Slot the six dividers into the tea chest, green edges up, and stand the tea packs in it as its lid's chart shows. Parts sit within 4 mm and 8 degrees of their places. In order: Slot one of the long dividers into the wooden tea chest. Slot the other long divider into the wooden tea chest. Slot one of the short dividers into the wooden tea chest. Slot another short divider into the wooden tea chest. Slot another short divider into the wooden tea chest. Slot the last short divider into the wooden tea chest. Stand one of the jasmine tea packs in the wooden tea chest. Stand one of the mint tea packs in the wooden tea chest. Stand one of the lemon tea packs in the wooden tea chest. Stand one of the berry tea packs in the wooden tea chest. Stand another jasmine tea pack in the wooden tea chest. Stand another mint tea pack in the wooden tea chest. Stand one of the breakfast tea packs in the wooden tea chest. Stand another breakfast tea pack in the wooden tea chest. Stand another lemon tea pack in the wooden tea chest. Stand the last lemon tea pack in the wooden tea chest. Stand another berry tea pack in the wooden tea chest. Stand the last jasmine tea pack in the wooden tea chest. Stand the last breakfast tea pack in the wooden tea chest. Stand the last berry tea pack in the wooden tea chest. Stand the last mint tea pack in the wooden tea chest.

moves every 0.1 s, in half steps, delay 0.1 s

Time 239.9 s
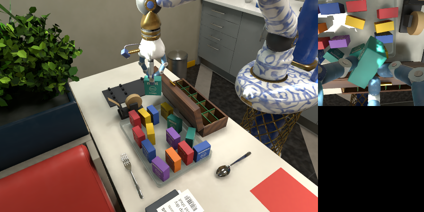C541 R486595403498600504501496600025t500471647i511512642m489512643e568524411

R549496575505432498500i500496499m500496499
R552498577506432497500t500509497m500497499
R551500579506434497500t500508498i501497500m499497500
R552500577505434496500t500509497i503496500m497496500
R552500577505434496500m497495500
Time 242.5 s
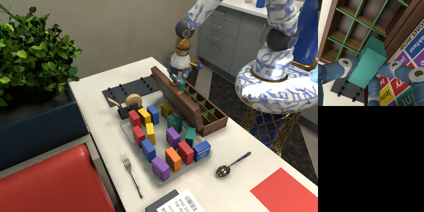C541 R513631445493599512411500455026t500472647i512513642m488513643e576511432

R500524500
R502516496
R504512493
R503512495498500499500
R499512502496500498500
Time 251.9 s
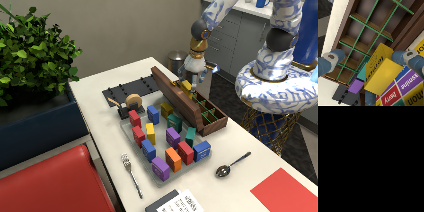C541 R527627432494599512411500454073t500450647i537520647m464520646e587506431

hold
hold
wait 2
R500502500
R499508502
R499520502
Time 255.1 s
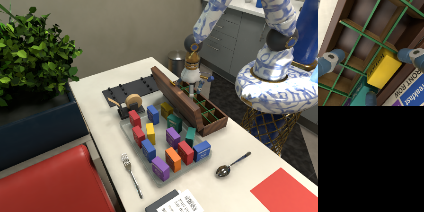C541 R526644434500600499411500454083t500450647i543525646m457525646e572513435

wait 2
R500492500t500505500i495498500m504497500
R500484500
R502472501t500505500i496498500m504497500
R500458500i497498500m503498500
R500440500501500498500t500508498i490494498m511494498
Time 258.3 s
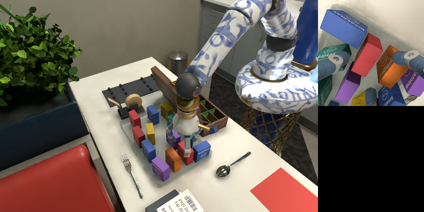C541 R512641360501600500414501449069t500458647i537521646m463521646e567533400

R499520502t500506500i495497500m505497500
R499538502499500502500t500512500i490495500m509494500
R500540500t500513500i490494500m510494500
R500528500t500512500i490494500m510494500
R500516500t500506500i496497500m504498500
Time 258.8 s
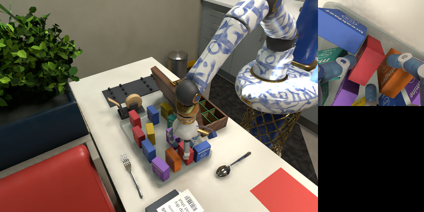C541 R512648360500600500414500449047t500470647i528516646m472516647e565536399

Rt500501500i496497500
Rt500503499i499499500m501499500
Rt500512496i489493496m512493496
Rt500519492i480488490m521487490
R500498500t500521490i477485487m523485487
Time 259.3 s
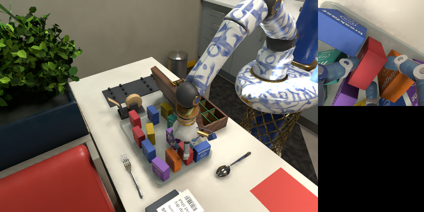C541 R512649360500600500414500449037t500473647i522515646m478515646e565537399

R500482500t500518492i486487492m513487492
R500464500t500516494i494491496m506491496
R500438500t500514495i499492499m501492499
R500418500t500513495i501493499m500493499
R502404501t500512496i502494500m498494500
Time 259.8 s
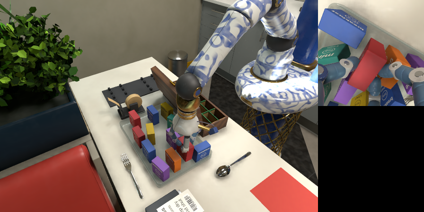C541 R512640360500600500414499449025t500473647i511513642m489513642e567533400

R502400501t500510496i503495500m497495500
R500396500503500499500t500509497
R499392502i503496500m497495500
R502394514504502500500
R502400530505502498500t500509497
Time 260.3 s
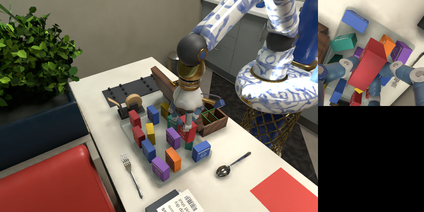C541 R512612361499600501414500449027t500473647i512514642m488514643e573523406

R503420558505502498500i504495501m497495501
R505446584
R508472601504502500500
R510488607
R509498608505502498500
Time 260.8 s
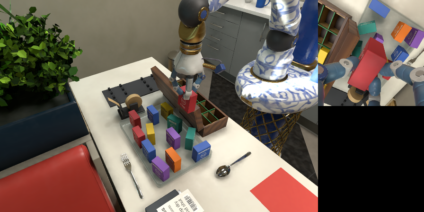C541 R514597380499600504413501451027t500473647i513514643m488514643e581512417

R508500610t500508497i503496500m496496500
R509500608m495496500
R510500609504500500500
R510500609504502500500m497496500
R509500608504502500500t500510497i500495500m500494500
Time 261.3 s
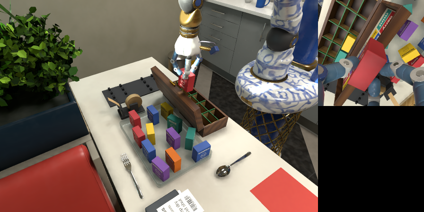C541 R517597409499600507413502451028t500473647i513514643m486514643e588505429

R509500608505502498500t500511496i499495499m502494499
R509500608
R507500607504500500500i500495499m501495499
R509498608504500500500t500510497i501496500m499495499
R509500608504502500500t500509497m499496499
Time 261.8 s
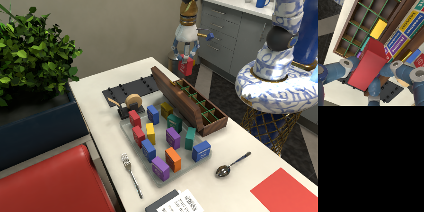C541 R519597438499600509412504452027t500473647i513514643m487514643e593502438

R508504606504502500500i502496500
R508522601504502500500t500508497m499496500
R508542592504502500500i502497500
R505570568506502501500t500509497i501496500
R503590542506502501500
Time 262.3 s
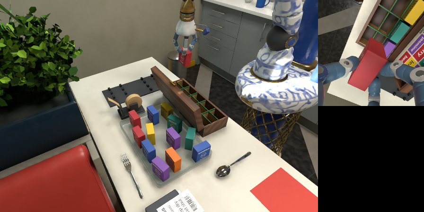C541 R521603464500599512411505454028t500473647i513514643m486514643e593502443

R501598519
R500592504504500500500
R499572497
R500548496
R501524498t500508498i501497500m499497500
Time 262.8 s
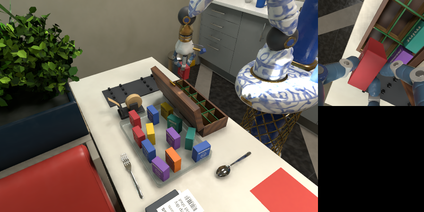C541 R521626468500599515411507455028t500473647i513514643m486514643e579508442

R500508500
hold
Rt500507498i502497500
Rt500505498i504498501m496498501
R502504501499502502500
R504510502t500504499
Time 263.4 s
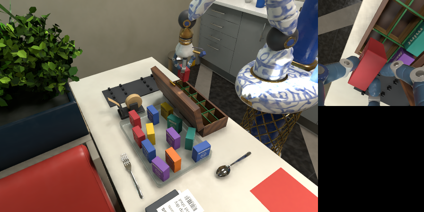C541 R522628468500599515411507455029t500473647i514514643m486514644e578509442

R504522502499502502500t500504498i502498500m498497500
R502532501t500506498i500497499m501497499
R500530500i499497499
R501524498t500510496i501494499m500494499
R503518495i500494499m500494499
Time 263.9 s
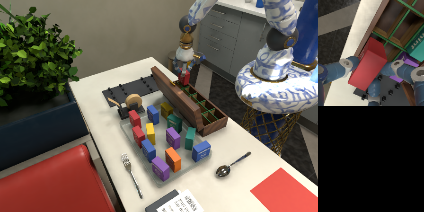C541 R522634468499599515410506456030t500473647i515515644m485515644e574511442

R504514493t500512496i498493499m502493499
R500510496498498499500m503493498
R499510502496498498500t500512496i497493498
R495518509489500494500
R492530511484500492500t500511497i499494499m501494499
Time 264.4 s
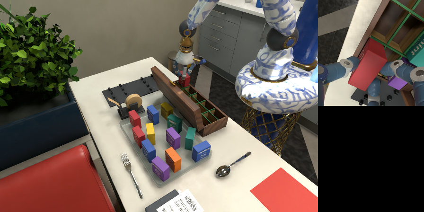C541 R522638468499599513411506455029t500473647i514514644m485514644e571512442

R491540513484500492500t500510497
R494542511487500495500i500495500m500495500
R497532505t500509497i501496500m499495500
R500522500t500508497i502496500m498496500
R500510500500500500500t500507498i503497500m497496500
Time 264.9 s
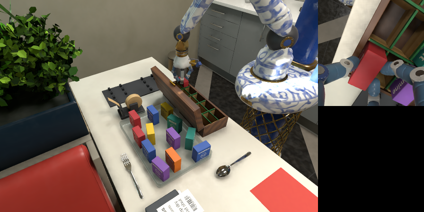C541 R521647470505600502411506454029t500473647i515514644m485514644e563519451

Rt500506498i504497500m496497500
Rm496497501
hold
Rt500505498i501497500m499497500
R498500499t500502500i500499500m500499500
Rt500499500i499500500m500500499
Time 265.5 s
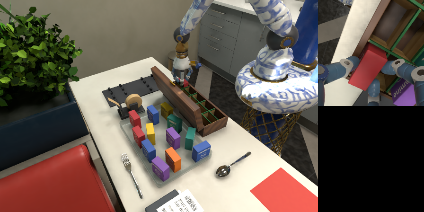C541 R521648470505600502411506454032t500473647i517515644m483515645e562519451

Rt500499500i501501500m499501500
Rt500498500i502501500m498501500
Rt500498499i503501500m497501500
Rt500495500i506502501m494502501
Rt500491499i513504501m487504501
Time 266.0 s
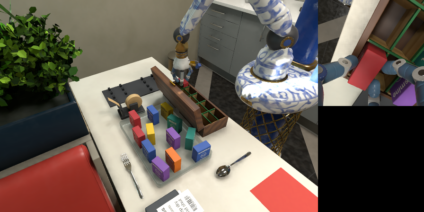C541 R521648470505600502411506454036t500470648i518516644m482516645e562519451

R500496500t500488500i516505502m484505502
R500482500i513504501m487504501
R501464498t500496500i508503501m492502501
R501442498
R500424500i502500500
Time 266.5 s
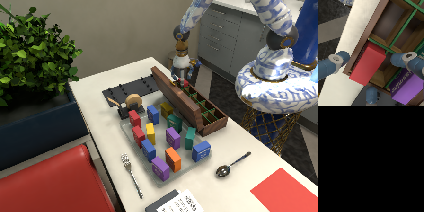C541 R521645470505600502411505454066t500457647i534521646m466521646e564517450

R500408500
R498398495500498500500i501500500m499500500
R495398479
R490406459498498499500
R482432432498498499500
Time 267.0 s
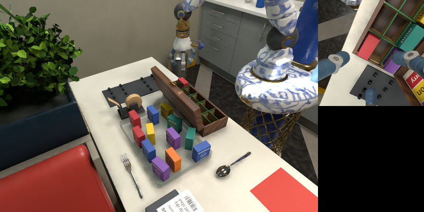C541 R520621468504600502411505454068t500458647i536521646m464521647e579508448

R475458410
R470480398499500502500
R470494394
R472500395497498501500
R472500395
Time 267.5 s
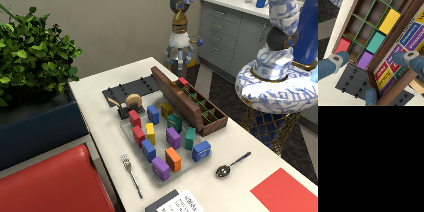C541 R514610445503600502412504453068t500458647i536521646m464521647e582506441

R472500395
R472500395499498502500
R472500395
R472500395
R472500395e476528451
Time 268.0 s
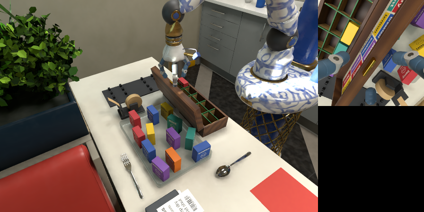C541 R506610417503600502412503452068t500458647i536521646m464521647e575511431

R472500395498498504500
R472502395
R474506398
R476524404497498501500
R484546415496498503500
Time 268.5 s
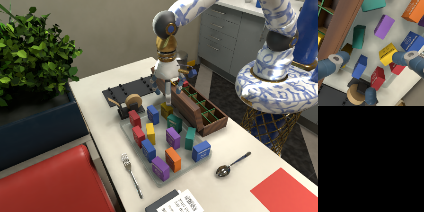C541 R498611389502600502413503451068t500458647i536521646m464521647e568520418

R497574442498498504500
R506594471
R514598496
R514592507
R513570509498498504500
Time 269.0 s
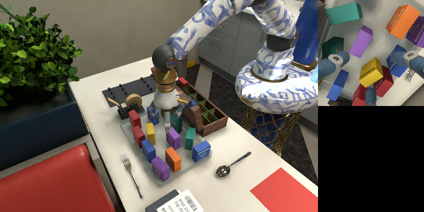C541 R498630376501600501413502450068t500458647i536521646m464521647e562531409

R510546507
R505522503
R502508501
hold
hold
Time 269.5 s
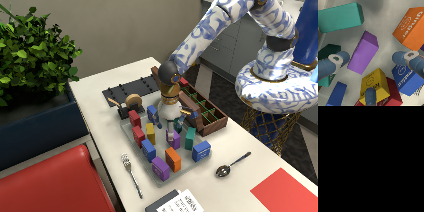C541 R500641377500600500414500449068t500458647i536521646m464521647e560533408

R505518503t500504499i498499500m503499500
R509538505498500499500t500509499i493496500m507496500
R509540505t500512500i490494500m511494500
R504530505t500512500i490494500m511494500
R504516502t500510500i490494500m509495500
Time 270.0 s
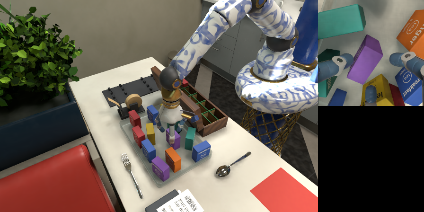C541 R501647378500600500414500449054t500466646i531518646m469518647e559535408

Rt500506498i492495498m508495497
Rt500513494i483490492m517490491
Rt500521490i476485486m525484485
Ri481487489m519486489
R499496502t500521491i485487491m515487491
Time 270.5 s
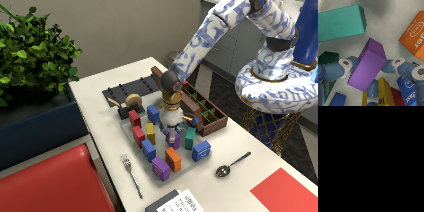C541 R502649378500600499414500449028t500473646i515513643m486513642e558536408

R497482501t500520492i492488495m509488494
R496462498t500519493i494489496m506488496
R495436497t500517494i496490497m504490497
R492414498t500516494i498491497m502491497
R494402503503500499500t500514495i500493498m500492498
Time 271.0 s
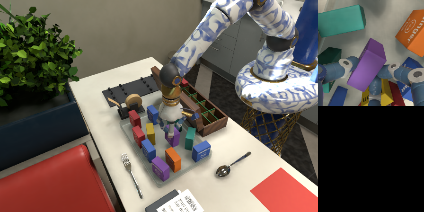C541 R501642378500600499414500449023t500473646i509512642m491513641e560532409

R495398509t500512495i502494499m498493499
R500394518503500499500t500511496i503494500m497494500
R505394530503502499500
R511398544505502498500t500510497
R516408556507502499500i502494500
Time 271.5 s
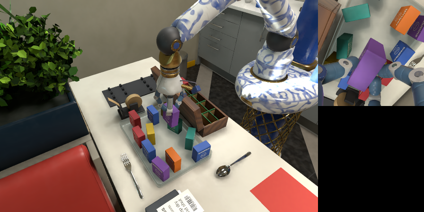C541 R500615381500600501414500450024t500472646i510513642m490513642e568522415

R526428575507502499500i502495500
R535448588505502498500m497495500
R541470598505502498500
R543486604505502498500t500510497i503496501m497495501
R544496605505502498500i504496501
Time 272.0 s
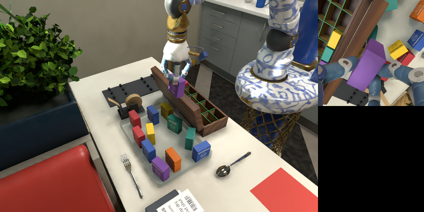C541 R508597402500600505413502451025t500472647i511513642m490513642e580510426

R544500605504502500500t500509497m497495501
R544506605507502499500m496496501
R544516602t500508497i505496501m495496501
R542534597505502498500i505497501
R539550593507502499500t500507497i505497501m495496501
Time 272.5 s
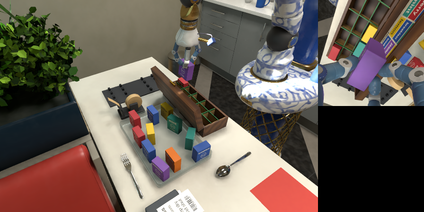C541 R519598429499600509412504453026t500472647i512513643m489513643e593503437

R533566578507502499500t500508497
R528580567506502501500t500509497i502495500m498495500
R524588553504502500500t500510497i499494499m501494499
R519584542504502500500t500511496i498494498m502494498
R511568526
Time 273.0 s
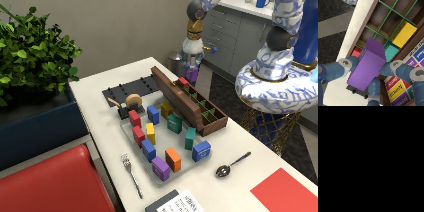C541 R528617449500599513411506454027t500472647i513513643m488513643e591503440

R506548514i499495499m501495499
R503524506502500501500
hold
hold
hold
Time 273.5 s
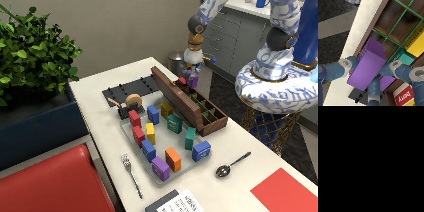C541 R530628453500599515411507455027t500472647i513513643m488513643e585505438

R500504500499498502500
R499512502496498503500
R499524502t500510497i500495499m500495499
R500532500
R501530498
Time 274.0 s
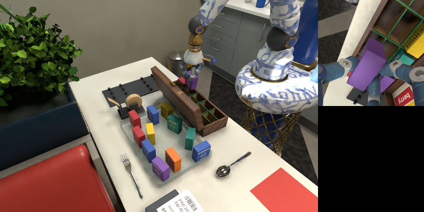C541 R530630453499599514411505454027t500472647i513513643m488513643e583506439

R503524499
R504518497
R504512493t500509497i500496499m499496499
R500510496498500499500
R499510502496500498500i501496499
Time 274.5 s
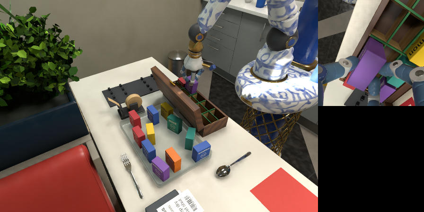C541 R530636452499599514411505454027t500472647i513513643m488513643e579508437

R495520509489500494500i500496500
R492530511484500492500t500510496i499495499m501495499
R491538513484500492500i498495499m502495499
R493540510489500494500t500511496
R497534505494500499500m501495499
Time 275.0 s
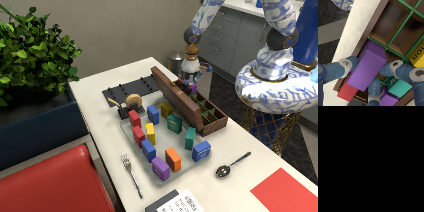C541 R529643454504600504412506454027t500472646i513513643m488513643e571512443

R500522500
R502510501
R500502500500500500500t500509497i499495499
hold
hold
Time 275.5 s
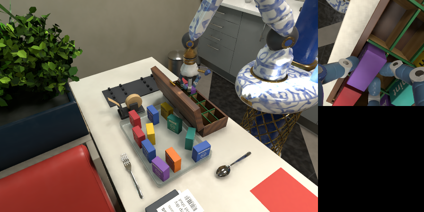C541 R529648454505600502412505453027t500472646i513513643m488513643e566516445

Rt500507498i499496499m500497499
R498500499t500502500i500499500m500499500
Rt500499500i501500500m499500500
Ri501501500m499501500
Rt500499499i502501500m498501500
Rt500498499i503501500m497501500
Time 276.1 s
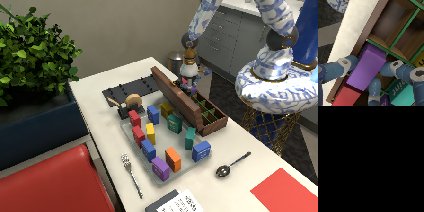C541 R528648454505600502412505453029t500470647i513514643m488514643e566516445

Rt500495499i508503501m491503501
R501496498t500490500i514505502m485505502
R501482498t500493501i514504503m485504503
R500464500t500497500i511502502m489503502
R500440500503504499500i507501501m493501501
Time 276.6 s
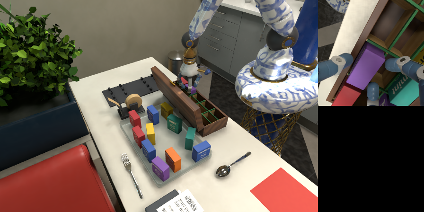C541 R528647454505600502412505453052t500461646i526518645m474518645e567515445

R500422500504508497500t500501500m496500501
R500406500505512498500
R500398496508516497500
R496396482510520498500
R490404463513522498500
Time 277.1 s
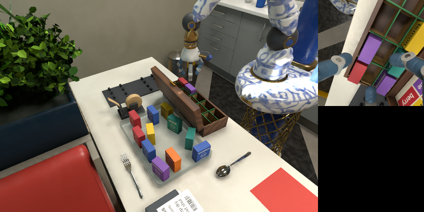C541 R528626454506600505408507461060t500462647i532519646m467519647e582506443

R483426434513522498500
R477452411512522499500
R475476397512520499500
R475492392510518498500
R474500391509516500500
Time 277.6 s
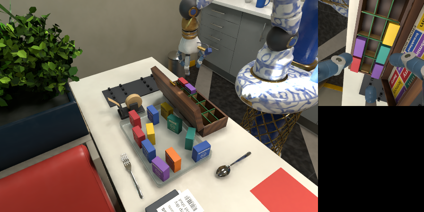C541 R524609436508599515402511481060t500462647i532519646m467519647e588504436

R474502391508516502500
R475500392508516502500
R475500392508516502500
R473500393508516502500
R475502392510516503500
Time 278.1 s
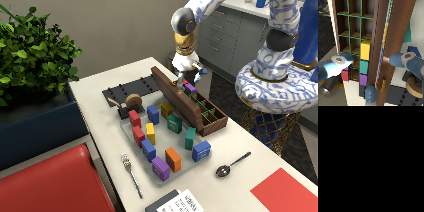C541 R517609407510597522401511497060t500462647i532519646m467519647e578512422

R477506393509516505500
R478514396509518505500
R486540411511520506500
R496570430513520505500
R509592462512520507500
